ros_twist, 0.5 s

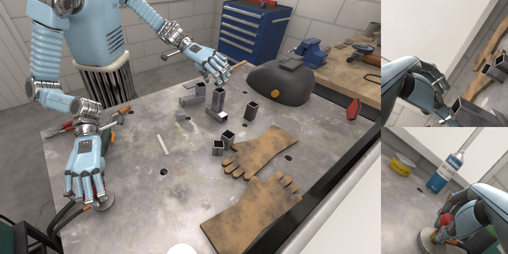R 294 -614 44, 10 -22 -97, 40 -88 24, 9, tips 16 76 127, 25 99 127, 7 104 127, -11 97 122, -28 100 106. L 557 -171 171, 45 5 -89, -65 70 -29, 70, tips 16 -46 128, 24 -132 128, 7 -132 127, -11 -134 122, -28 -136 106. Camera 568 -826 534, -10 72 -68, 99 16 2

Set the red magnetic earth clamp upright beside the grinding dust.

right_twist: {linear: {x: -0.007, y: 0.013, z: 0.016}, angular: {x: -0.31, y: -0.14, z: 0.00}}
right_gripper: {position: 0.000}
right_thumb: {thumb_x: 0.002, thumb_y: 0.004, thumb_z: -0.005}
right_index: {index_x: -0.001, index_y: -0.005, index_z: -0.001}
right_middle: {middle_x: 0.000, middle_y: -0.004, middle_z: 0.001}
right_ring: {ring_x: 0.000, ring_y: -0.006, ring_z: 0.000}
right_little: {little_x: 0.000, little_y: -0.006, little_z: 0.000}
left_twist: {linear: {x: 0.001, y: -0.002, z: -0.001}, angular: {x: 0.00, y: 0.00, z: 0.00}}
left_gripper: {position: 0.070}
left_thumb: {thumb_x: 0.000, thumb_y: 0.000, thumb_z: 0.000}
left_index: {index_x: 0.000, index_y: 0.000, index_z: 0.000}
left_middle: {middle_x: 0.000, middle_y: 0.000, middle_z: 0.000}
left_ring: {ring_x: 0.000, ring_y: 0.000, ring_z: 0.000}
left_little: {little_x: 0.000, little_y: 0.000, little_z: 0.000}
